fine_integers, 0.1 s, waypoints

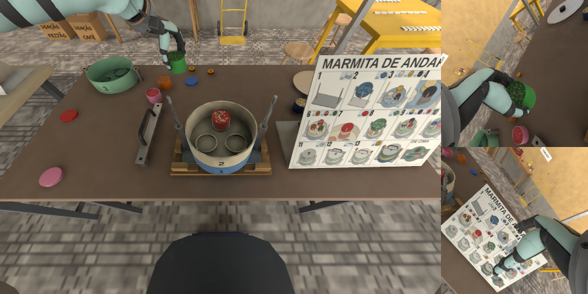R 400 -410 337, -1 0 -100, 99 17 -1, 81, tips 13 -10 103, 18 89 104, 3 90 105. L 646 128 199, 1 0 -100, -91 41 -1, 48, tips 13 -9 105, 17 -70 105, 4 -69 105. Base. Head 0 43. Camera 221 -1 435, 50 0 -86, 0 -100 0
39998,-41038,33743,-20242,-23945,68,8060,1270,-1047,10326,1779,8913,10422,341,8973,10524,64630,12828,19881,-16986,26304,-68,4774,1290,-902,10462,1735,-6968,10524,374,-6904,10514,0,0,0,4,7501

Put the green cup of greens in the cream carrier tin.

39942,-41005,33765,-20223,-23924,124,8060,1258,-1031,10331,1784,8896,10429,337,8961,10529,58987,7961,20034,-16444,26716,22,3316,1375,-2089,10347,1751,-6078,10450,306,-6655,10479,-3,3,0,66,7500
